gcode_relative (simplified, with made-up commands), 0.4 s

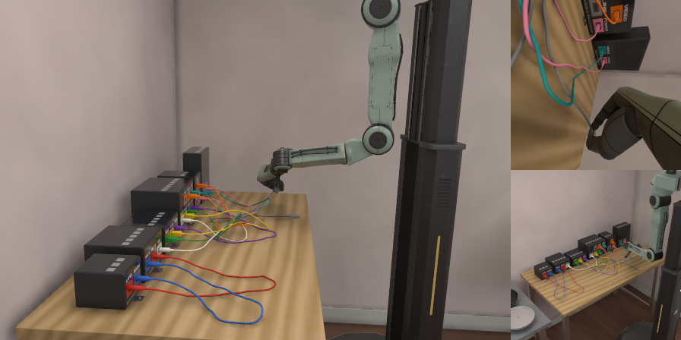R 368 -316 85, -46 -63 -62, 79 -61 3, 6, tips 18 37 148, 21 70 150, 8 54 76, -13 51 67. Base. Camera 535 1437 525, -4 -98 -20, -100 4 1

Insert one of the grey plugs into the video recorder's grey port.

G91 G1 X19.2 Y-30.8 Z9.5 A0.6 B0.1 C19.0 S0.0
M100 (thumb) 0.7 2.0 -0.9
M100 (index) 0.4 -1.6 -0.6
